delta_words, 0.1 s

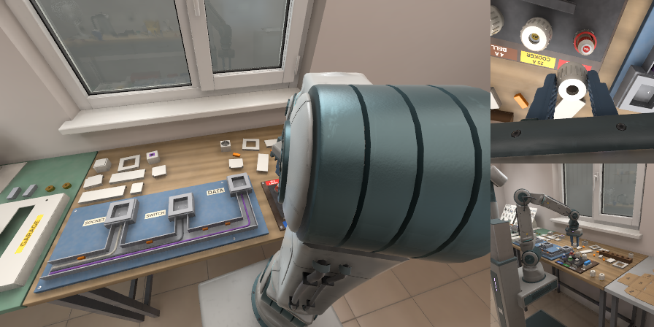R 129 436 417, -5 100 7, -83 0 -55, 33. Base. Camera 550, 0 70 71, 100 0 0

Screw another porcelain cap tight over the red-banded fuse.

R left 2 down 1 near 8 ccw 28 close 33 B500500500
